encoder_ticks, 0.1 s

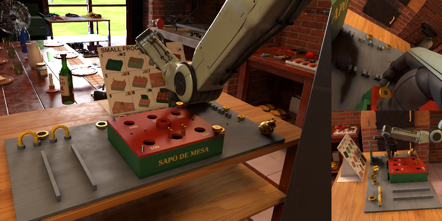R joints -7 36 67 -38 -107 93, 694 -47 114, 1 0 -100, -10 -100 0, 23, tips 18 34 149, 31 75 149, 8 75 150, -13 51 68. Torso joints 830. Base. Camera -285 308 522, 88 -27 -39, -28 -96 3
1964,2453,2808,1614,829,3108,23,18,34,149,31,75,149,8,75,150,-13,51,68,830,0,0,2048

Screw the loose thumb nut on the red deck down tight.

1970,2382,2933,1623,911,2902,23,18,35,149,31,77,149,8,76,150,-13,51,67,830,0,0,2048
